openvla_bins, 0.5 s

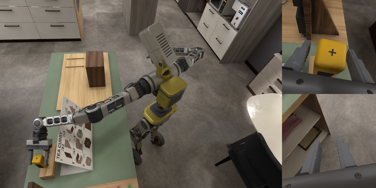R 76 -372 1650, -69 8 72, 53 -62 58, 29. L -543 362 880, -4 100 -6, -99 -4 -9, 66. Base. Camera 2019, 11 -63 -77

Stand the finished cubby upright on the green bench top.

128 128 128 128 128 128 66 128 120 128 128 128 128 152 128 128 128
